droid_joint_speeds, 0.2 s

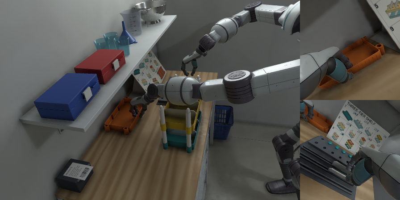R joints 64 83 -55 118 43 -60 67, 628 -490 101, 0 -1 -100, 94 -35 0, 13, tips 21 41 153, 33 75 154, 9 75 154. L joints 102 -3 -100 36 62 -33 38, 1001 -172 26, 13 -5 -99, -93 35 -14, 0, tips 21 -48 153, 33 -67 155, 9 -67 155. Torso joints 452. Base. Camera 870 963 883, 4 -83 -55, -99 3 -12

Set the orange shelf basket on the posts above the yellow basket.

[0.00, 0.01, 0.00, 0.01, 0.00, -0.01, 0.00, 0.89, 0.000, 0.000, 0.000, 0.000, 0.000, 0.000, 0.000, 0.000, 0.000, 0.06, 0.12, -0.02, 0.28, -0.31, -0.02, 0.39, 1.00, 0.007, -0.041, -0.015, -0.004, 0.022, -0.007, -0.001, 0.017, -0.008, -0.002, 0.000, 0.000, 0.00]
